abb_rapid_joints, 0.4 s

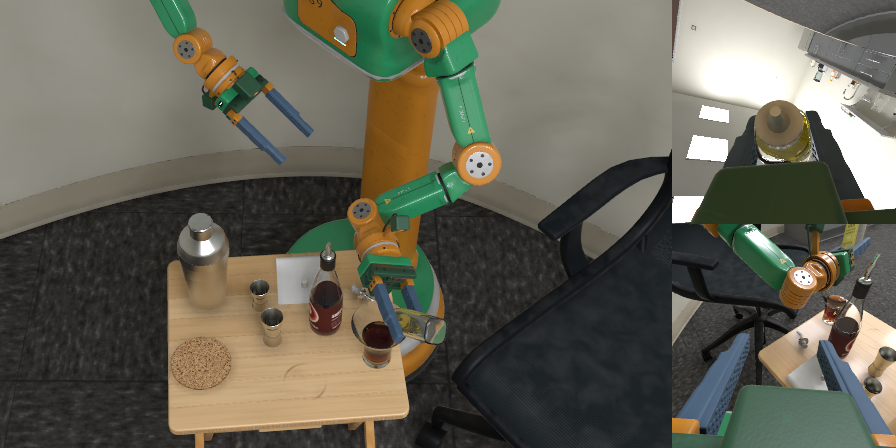R joints 106 31 -142 119 -137 -20 -146, 264 58 894, -15 88 -46, 99 13 -7, 62. L joints 2 39 -38 91 -55 -91 -45, 370 425 837, 49 87 -1, -79 44 -42, 39. Torso joints 748. Camera 1140 958 2267, -46 -42 -78, -70 71 3
T_ROB_R: MoveAbsJ [106.0,31.0,-141.8,119.1,-137.2,-20.3,-146.0], vmax, fine, tool0;
T_ROB_R: g_MoveTo 62.3;
T_ROB_L: MoveAbsJ [1.9,38.9,-37.5,90.8,-55.3,-91.2,-44.6], vmax, fine, tool0;
T_ROB_L: g_MoveTo 38.7;
Set_torso [748.4];

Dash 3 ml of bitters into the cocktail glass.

T_ROB_R: MoveAbsJ [105.9,31.0,-141.7,119.1,-137.2,-20.3,-146.0], vmax, fine, tool0;
T_ROB_R: g_MoveTo 62.8;
T_ROB_L: MoveAbsJ [5.4,34.1,-42.0,79.2,-66.0,-95.2,-43.6], vmax, fine, tool0;
T_ROB_L: g_MoveTo 0.0;
